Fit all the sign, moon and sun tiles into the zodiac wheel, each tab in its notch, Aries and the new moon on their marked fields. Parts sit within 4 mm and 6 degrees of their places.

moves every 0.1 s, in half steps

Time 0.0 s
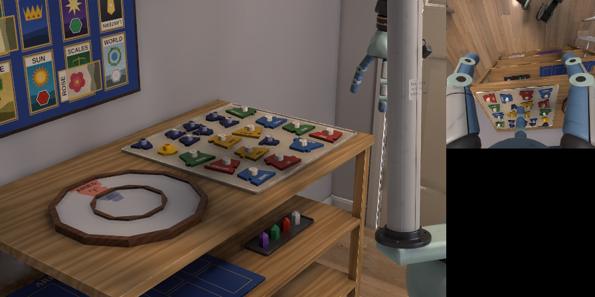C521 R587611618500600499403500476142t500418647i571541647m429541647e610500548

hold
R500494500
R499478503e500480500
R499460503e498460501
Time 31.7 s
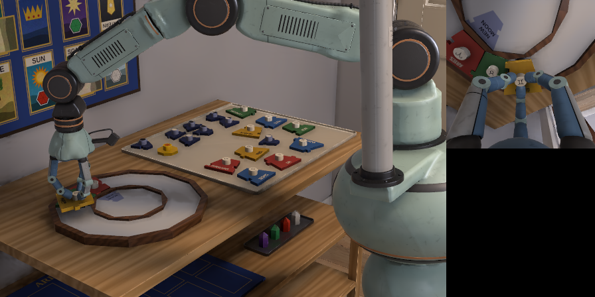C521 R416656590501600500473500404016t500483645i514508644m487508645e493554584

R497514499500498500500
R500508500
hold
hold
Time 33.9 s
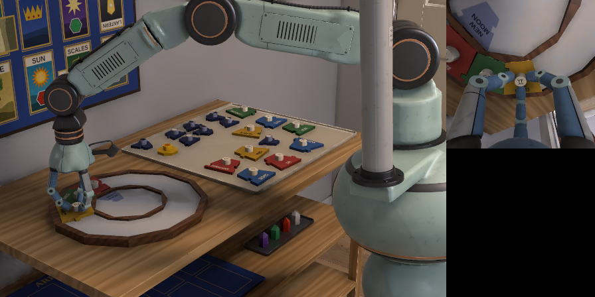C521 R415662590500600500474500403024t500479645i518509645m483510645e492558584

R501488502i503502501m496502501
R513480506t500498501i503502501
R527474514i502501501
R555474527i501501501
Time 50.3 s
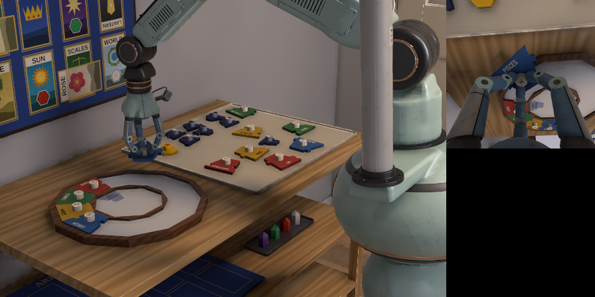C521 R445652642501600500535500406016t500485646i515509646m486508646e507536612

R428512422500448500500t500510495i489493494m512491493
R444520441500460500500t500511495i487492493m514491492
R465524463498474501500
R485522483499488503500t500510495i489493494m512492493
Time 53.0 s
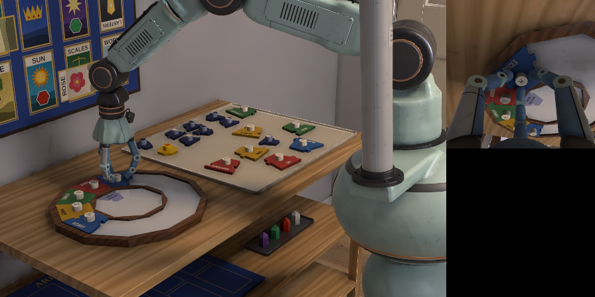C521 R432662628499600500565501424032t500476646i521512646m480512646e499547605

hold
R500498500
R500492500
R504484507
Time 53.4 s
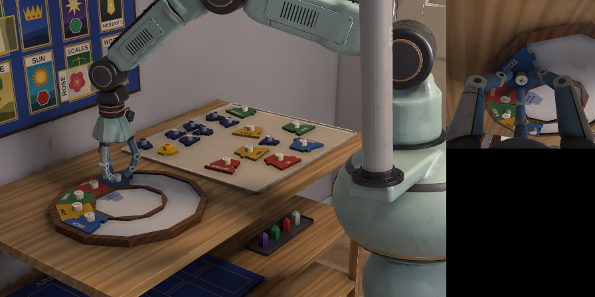C521 R432660628499600501565501424033t500475647i521512646m478512646e499547605

R512478519500502500500
R522474543500506500500
R539476574500510500500
R551482598499512498500
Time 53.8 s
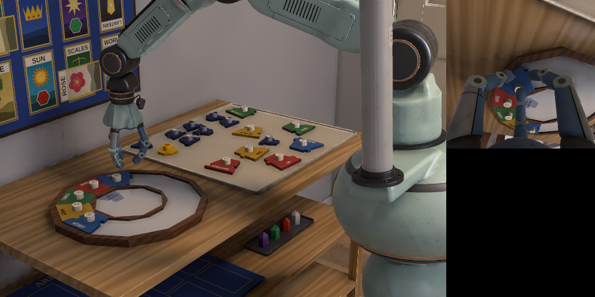C521 R438655640499600501561501421033t500475647i521512646m478513646e503542610

R558490612499512498500
R560498616499512498500
R561500617499514498500
R559504609499514498500
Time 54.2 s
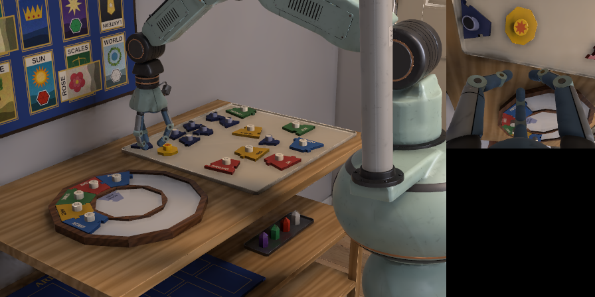C521 R451655666500600499553499415033t500475647i521512646m478513646e510543623

R553510601502512499500
R540516579502508499500
R524518546500506500500
R511516521
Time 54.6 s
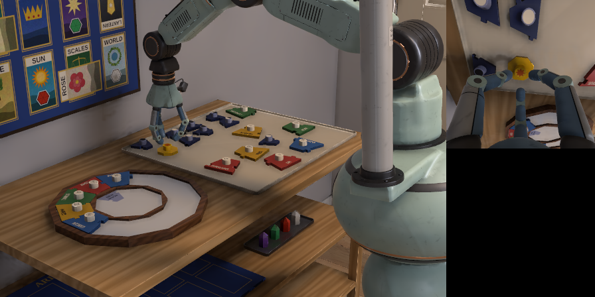C521 R459658680500600499548499412033t500475647i521512646m478513646e515549632

R505512508
R501508502
hold
hold
hold
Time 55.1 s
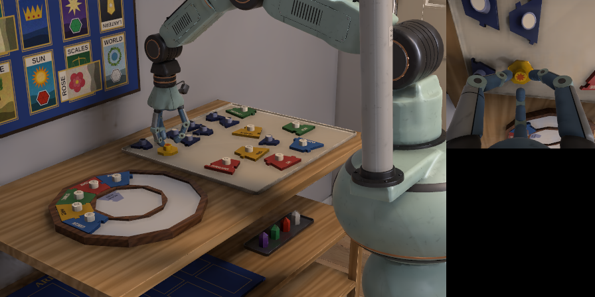C521 R459659681500600499548500412033t500475647i521512646m478513646e515550633

R500516500
R500530500
R500524500
R498506501500500500500
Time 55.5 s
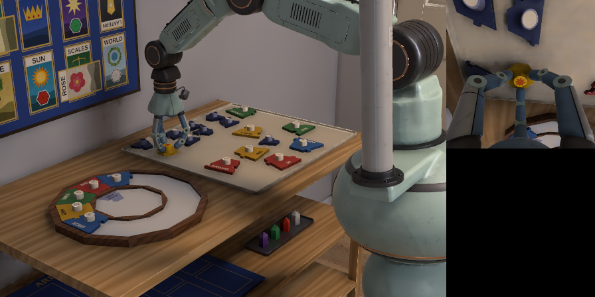C521 R459664681500600499548499412033t500475647i521512646m478513646e514553633

hold
hold
Rt500506500i496498500m505497500
Rt500511500i491495500m510494500
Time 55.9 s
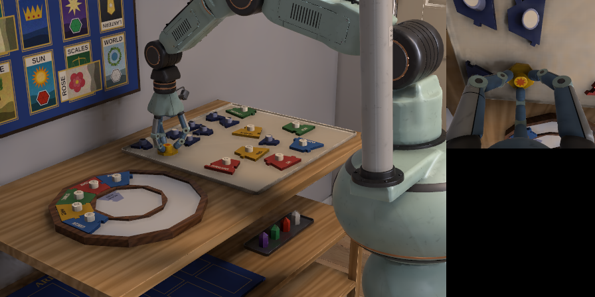C521 R459664681500600499548499412028t500479647i519511646m481511647e514553633

Rt500502499i498499499m503499499
Rt500506497i492495496m508495496
Rt500510495i487492493m513492493
Rt500513495i484491493m516491492
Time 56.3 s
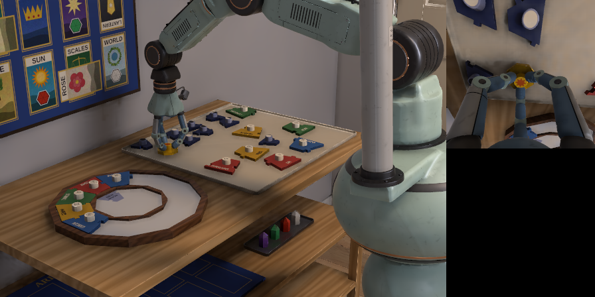C521 R459664681500600499548499412018t500483645i515508645m485508645e514553633

Ri485492493
R500490500
R501478497
R498466485
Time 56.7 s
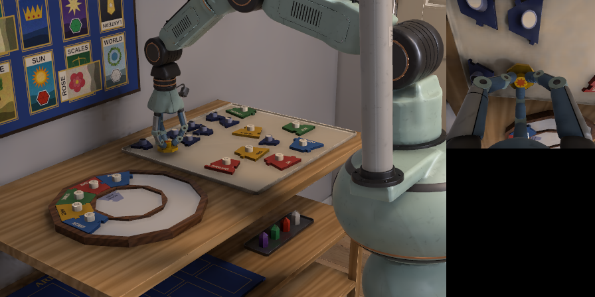C521 R459661680500600499548499412018t500483646i515508646m485509646e515552633

R493458469
R488456439
R482462410
R478476393
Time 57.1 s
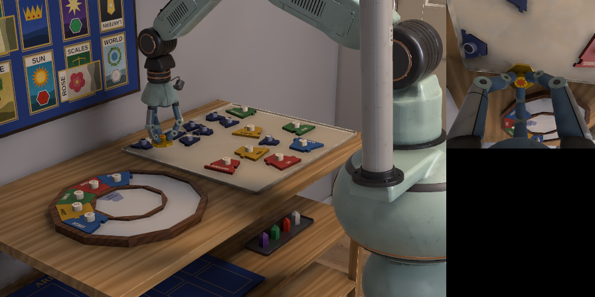C521 R456652665500600500548500412018t500483646i515508645m485509646e514540626

R474490382
R473498380
R475500381
R475500381
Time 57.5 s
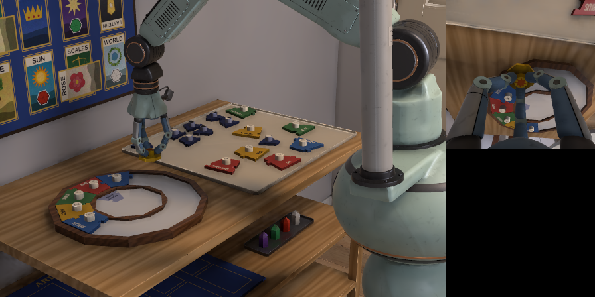C521 R451651639500600500548500412018t500483646i515508646m485509646e510531613

R475500381
R474500379
R475502384
R476510390
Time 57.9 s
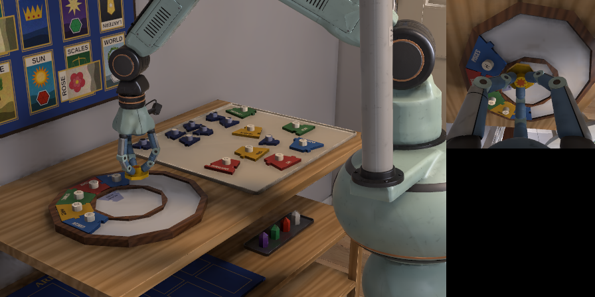C521 R445652613500600500548500412018t500484646i515508645m485509646e506528599

R481518406
R488524435
R492524465
R496520486
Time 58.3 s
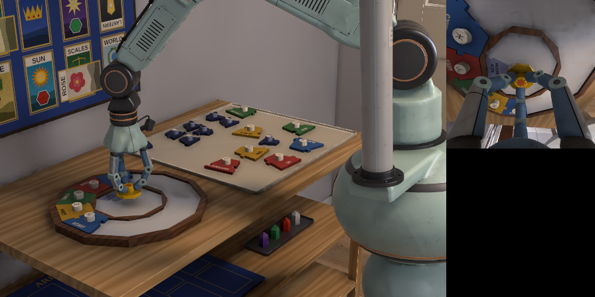C521 R443657601500600500548500412018t500484646i515508645m485509646e503530592

R499514498
R500508500
hold
hold
hold
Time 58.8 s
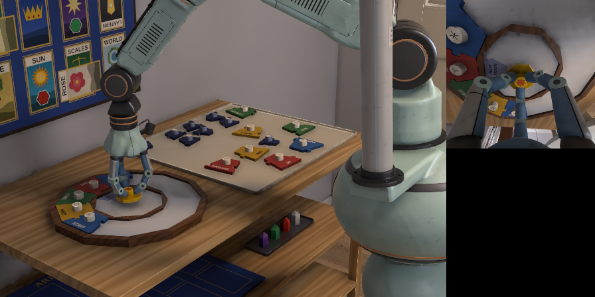C521 R443658600500600499548499412018t500484646i515508646m485509646e502532592

R499502503500498500500
R499508503
R500512500
R500514500502500499500
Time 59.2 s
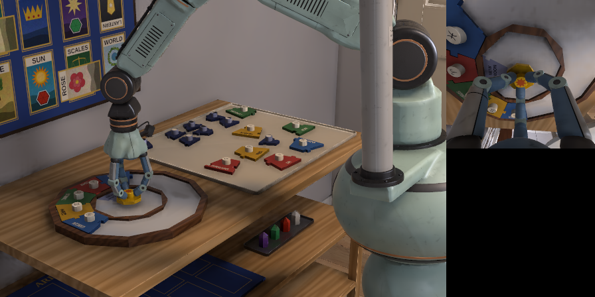C521 R443660601500600500548499412018t500484646i515508646m485509646e502533592

R500512500
R500510500
hold
R500502500
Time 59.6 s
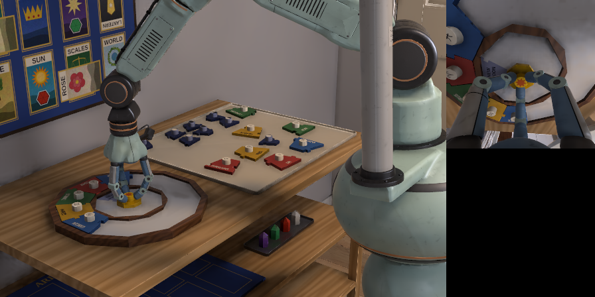C521 R443662601501600500548500413018t500484646i515508646m485509646e501535592

hold
Ri485492492m516493492
Rt500508496i488494494m512495494
Rt500503499i496498498m504498498
Rt500499500i501500500m499500500
Rt500497500i503501500m497501500
Rt500495500i504502500m496502500
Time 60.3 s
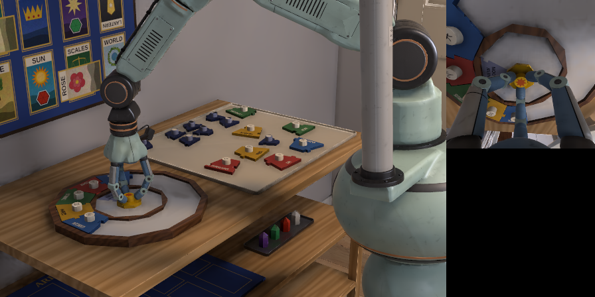C521 R443662601501600500548500413022t500481646i517509646m483510646e501535592

Rt500494500i505503500m495503500
hold
Ri502502501
hold
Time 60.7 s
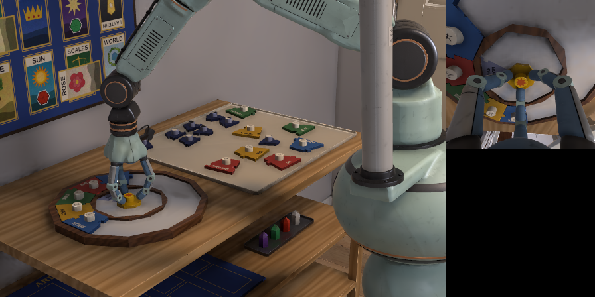C521 R443662601501600500548500413033t500476646i522512646m478512646e501535592

R500494500
R499488503
R500480512
R501474528501500502500
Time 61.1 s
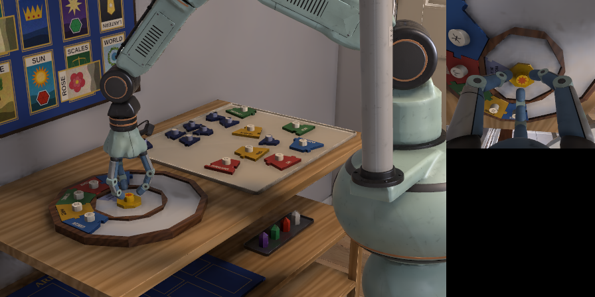C521 R443658602501600500548500412034t500476646i522513647m478513646e502533592

R501474558
R500478587504500502500
R500486606
R498494614504500502500
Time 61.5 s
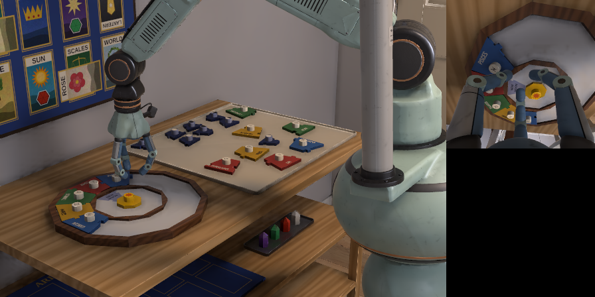C521 R443654622499600502548502412034t500476646i522513647m478513646e504532600

R499500619506500501500
R498500614507500503500
R501500615507500503500
R501498615
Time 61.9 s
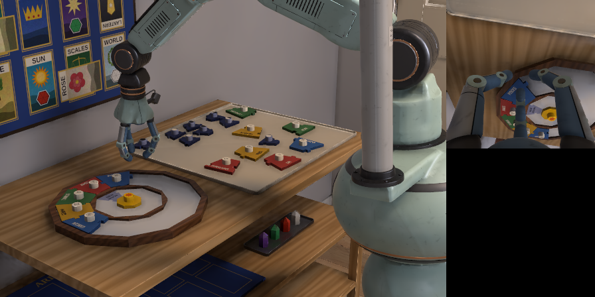C521 R442654648497600506548506413034t500476646i522513647m478513646e506538612

R499500616504500502500
R499502616507500503500
R499500616507500503500
R498502614505500504500
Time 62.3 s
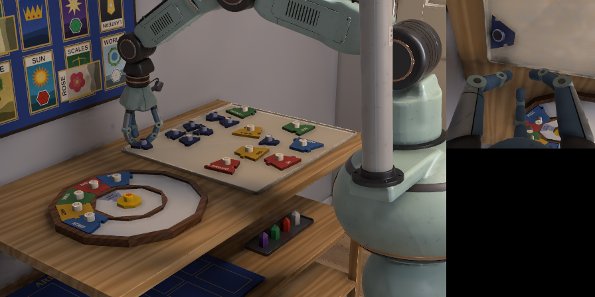C521 R442654673495600508548510413034t500476646i522513647m478513646e508549624

R499508604505500504500
R501512592
R500516564504502502500
R498518534
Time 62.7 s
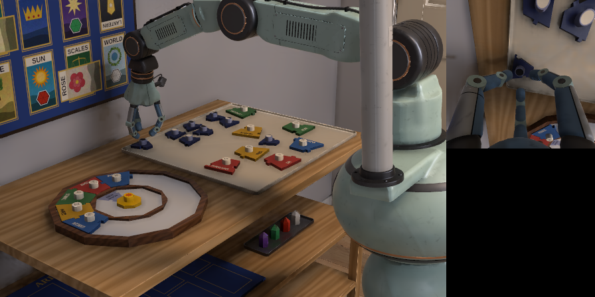C521 R441657690494599510548512413034t500476646i522513647m478513646e510567632

R498514515503500501500
R499510506
R500504500
hold
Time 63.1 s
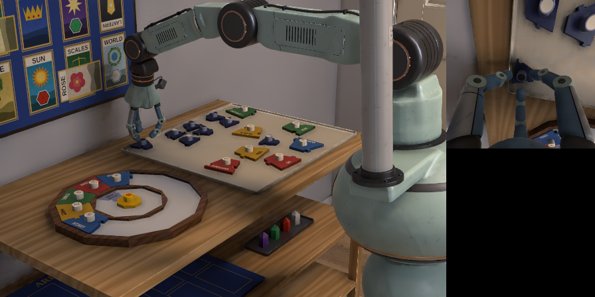C521 R441659691494599511548513413034t500476646i522513647m478513646e510571632

hold
hold
R500504500
R500510500
R500518500
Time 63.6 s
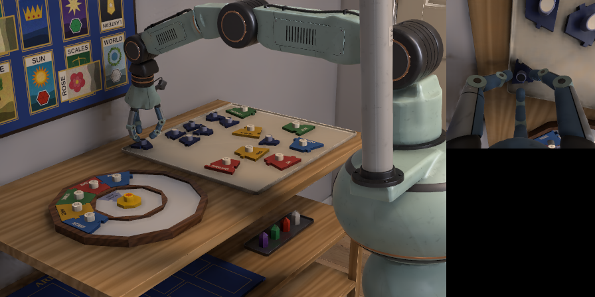C521 R441660691494599511548513413034t500476646i522513647m478513646e510572632

R502522496
R508514483493500497500
R516502469489500493500
R519496467488500491500
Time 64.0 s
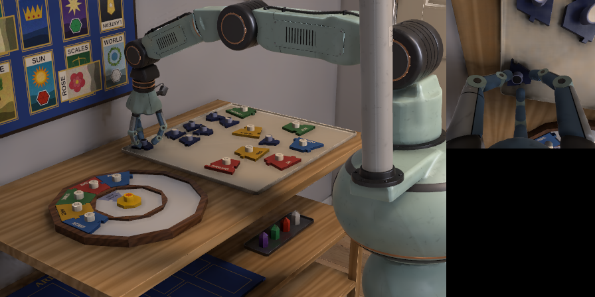C521 R443663688496600507548508413034t500475646i522513647m478513646e510571632

R519496469489500493500
R513500475490500495500
R508498486493500497500
R500504500
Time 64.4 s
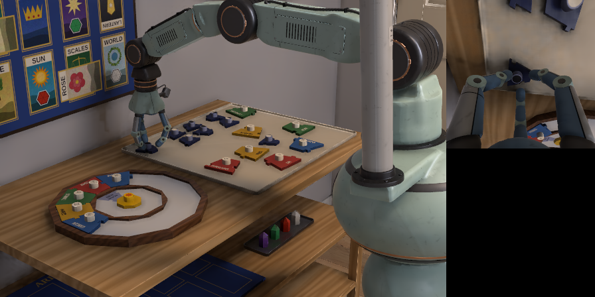C521 R446663682500600500548500412034t500475646i522513647m478513646e510568632

R493506511
R495508510
hold
hold
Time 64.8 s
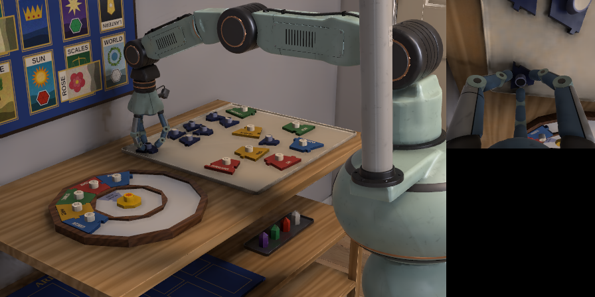C521 R445664684500600500548500412034t500475646i522513647m478513646e510574632

hold
Rt500511501i490494500m509495501
hold
Rt500505500i495497500m509495500
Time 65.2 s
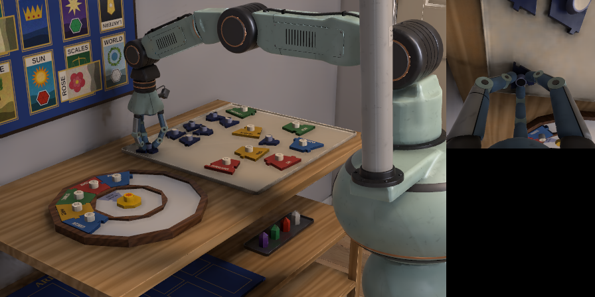C521 R445664684500600500548500412017t500484647i514509647m484509647e510574632

Rt500502499i498499499m503498499
Rt500506497i493496496m506497496
Rt500510495i488493493m510494493
Rt500513494i483490491m515491491
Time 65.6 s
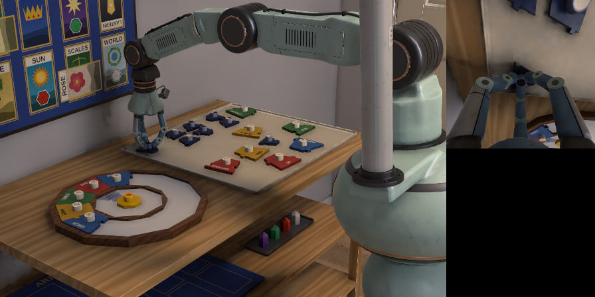C521 R445664684500600500548500412015t500486646i514508646m486508646e510574632

Ri484491491
R500494500
R500484500t500512494m515492492
R499472494
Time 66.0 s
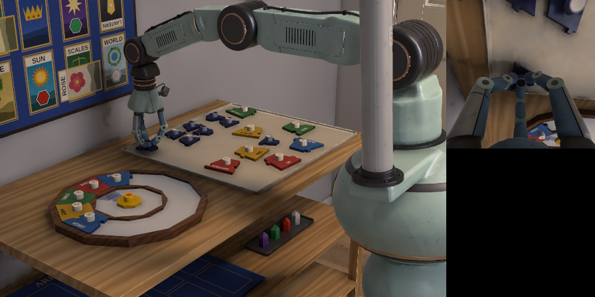C521 R446662684500600500548500412014t500486646i513508646m486508646e510572632

R497462480
R492456458
R487458430
R481470406497498499500
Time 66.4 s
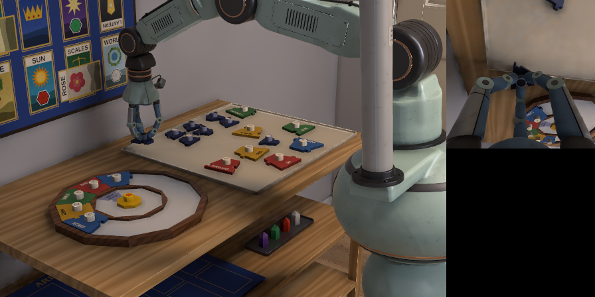C521 R443653672500600500548500412014t500486646i513508646m486508646e509557628

R479484395
R480494392
R480498388500500500500
R478500389
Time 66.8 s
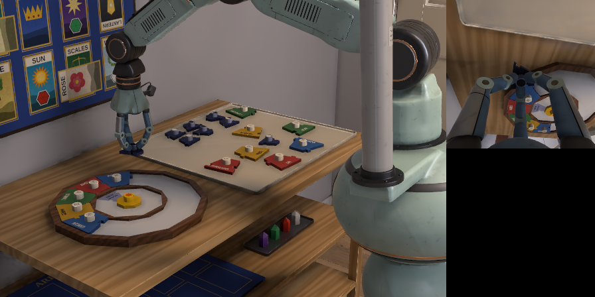C521 R439651648500600500549500413014t500486646i513508646m486508646e506544616

R477500387500498500500
R478500389
R480502388
R482506396
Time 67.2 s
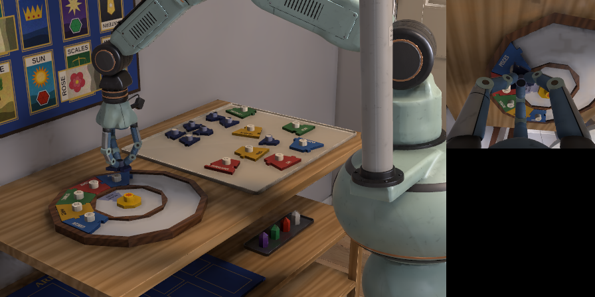C521 R435652624500600500549500413014t500486646i513508646m486508646e502538604

R481514406
R484520425
R489524452
R496522479
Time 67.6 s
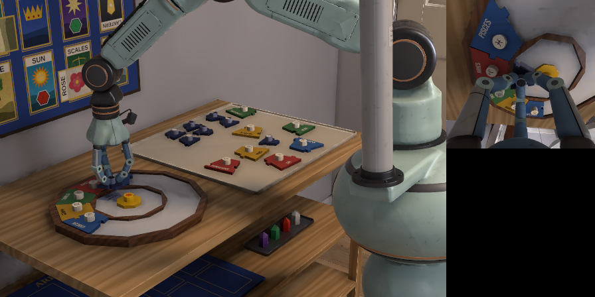C521 R432656610500600500549500413014t500486646i513508646m486508646e499539596

R499518491
R499512498
hold
hold
hold
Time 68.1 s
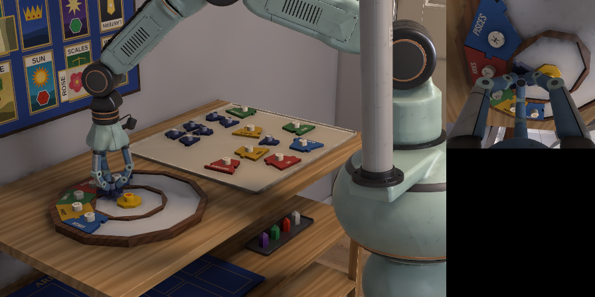C521 R432658609500600500549500413014t500486646i513508646m486508646e499541595

R501504502502498499500
R499508503504496500500
R498512501
R500514500
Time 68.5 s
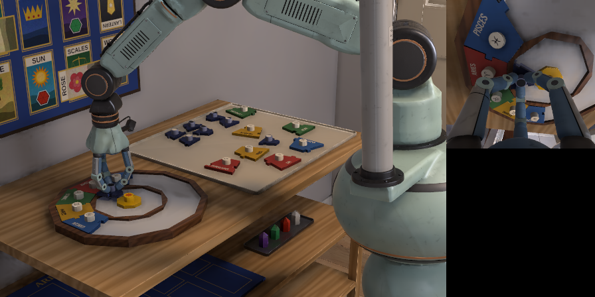C521 R432660609500600502551501414014t500486646i513508646m486508646e498542595

R500512500
R500508500i484490490
hold
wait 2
Rt500506497i492495496m508496496
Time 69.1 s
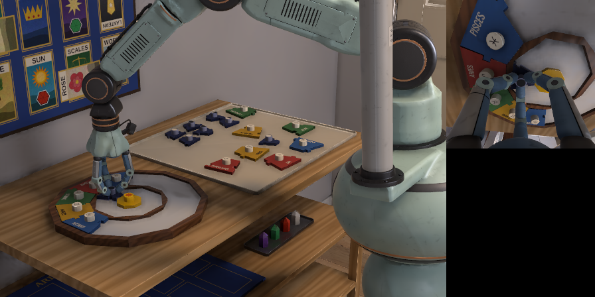C521 R432662609500600502551501414014t500486646i513507646m486508646e498543595

Rt500501500i499500500m501500500
Rt500498500i502501500m498501500
Rt500496500i503502500m497502500
Rt500493500i505503500m495503500
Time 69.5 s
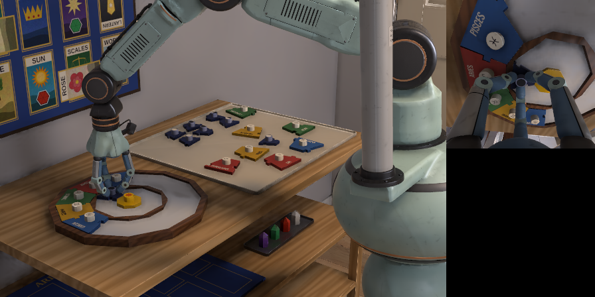C521 R432662609500600502551501414019t500483646i515509647m484509646e498543595

Rt500493500i505503500
Rt500496500m498501500
hold
R500498500
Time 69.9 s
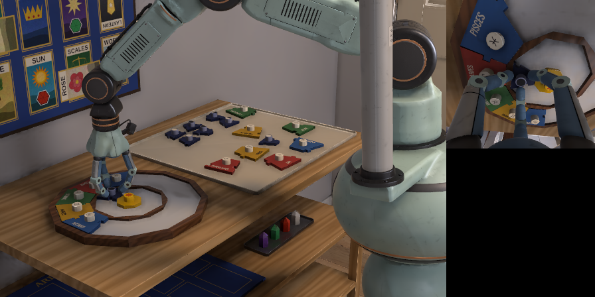C521 R432662609500600502551501414030t500477646i520512647m480511646e498543595

R500492500
R502482503
R505474508
R514474527500502500500
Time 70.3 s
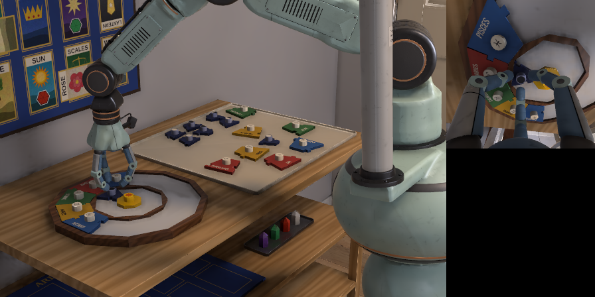C521 R433657611500600502551501414030t500477646i520512647m480511646e499541595

R527476554500506500500
R538480580500508500500
R547490598500510500500
R552496609500510500500
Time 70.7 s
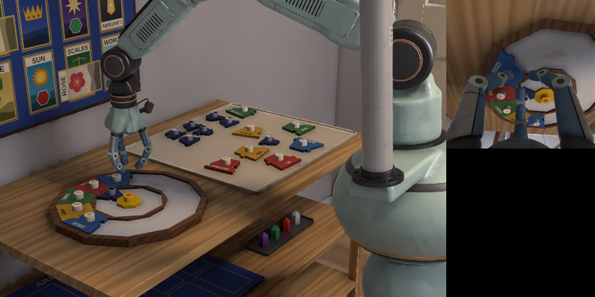C521 R441654629500600502545501411030t500477646i520512647m480511646e504536604

R553500611499510498500
R553500611499510498500
R553500611500510500500
R554500610500510500500
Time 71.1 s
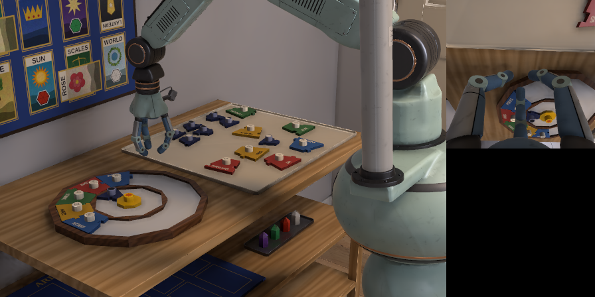C521 R453654654500600500538500408030t500477646i520512647m480511646e510536617

R554500610500510500500
R554500613500510500500
R553500611500510500500
R554500610500512500500
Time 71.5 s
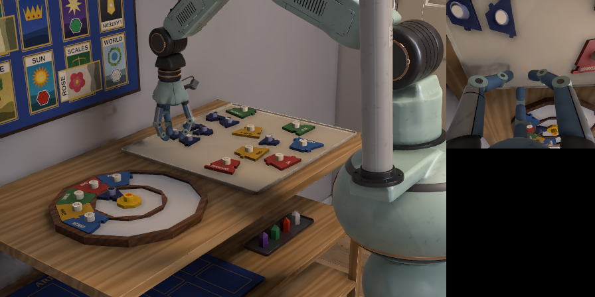C521 R464654678500600499531500405030t500477646i520512647m480511646e517540630

R553500608500512500500
R552500609502510499500
R553502611502510499500
R551506605500510500500
